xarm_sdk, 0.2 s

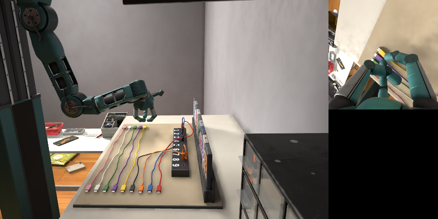R 394 239 64, -7 44 -90, 18 -88 -45, 17, tips 0 28 102, 10 6 146, -10 6 147. Base. Camera 759 -858 436, -23 93 -27, 97 24 -3
arm.set_servo_cartesian([394.4, 239.4, 64.2, -153.5, -0.9, 10.8])
arm.set_gripper_position(101)
arm.move_thumb(0.0, 27.7, 101.9)
arm.move_index(10.0, 5.8, 146.4)
arm.move_middle(-10.2, 5.9, 146.7)
base.move(0.0, 0.0, 0.0)

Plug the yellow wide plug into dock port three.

arm.set_servo_cartesian([390.3, 239.4, 54.1, -153.2, -0.3, 11.0])
arm.set_gripper_position(109)
arm.move_thumb(0.0, 28.7, 102.6)
arm.move_index(11.0, 5.8, 147.3)
arm.move_middle(-11.0, 5.8, 147.3)
base.move(-0.1, 0.0, 0.0)
